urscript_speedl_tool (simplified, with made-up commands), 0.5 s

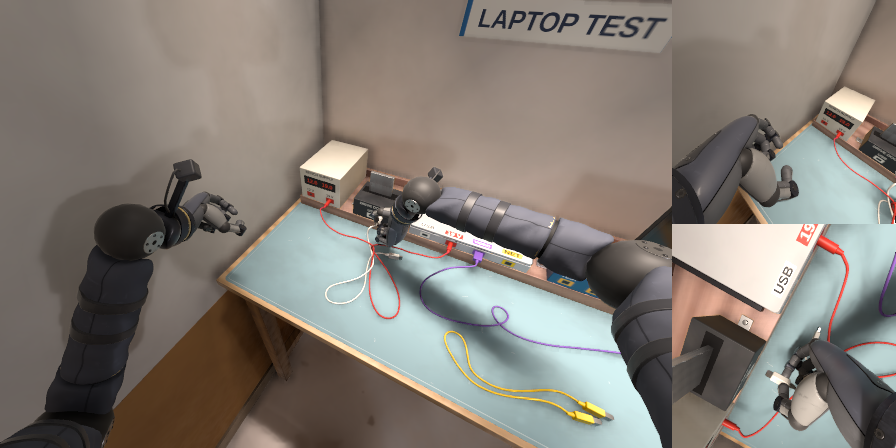R 104 505 534, -62 48 62, 47 86 -19, 0, tips 17 35 106, 19 55 108, 7 45 64, -11 42 56, -22 41 51. L -196 380 411, 59 72 36, 54 -1 -84, 16, tips 17 -26 106, 17 -69 108, 6 -44 74, -10 -40 66, -21 -39 60. Base. Camera 1406, 0 69 72, 100 0 0

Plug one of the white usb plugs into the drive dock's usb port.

right: speedl(in_tool([-0.019, -0.006, 0.062, 0.61, -0.01, 0.11]), a=5)
right: rq_move(255)
right: set_thumb([0.000, 0.003, -0.003])
right: set_index([0.001, -0.004, -0.002])
right: set_middle([0.000, 0.000, -0.002])
right: set_ring([0.000, 0.000, 0.000])
right: set_little([0.000, 0.000, 0.000])
left: speedl(in_tool([0.000, 0.000, 0.000, 0.00, 0.00, 0.00]), a=5)
left: rq_move(212)
left: set_thumb([0.000, 0.000, 0.000])
left: set_index([0.000, 0.000, 0.000])
left: set_middle([0.000, 0.000, 0.000])
left: set_ring([0.000, 0.000, 0.000])
left: set_little([0.000, 0.000, 0.000])
set_base([0.000, 0.000, 0.000])
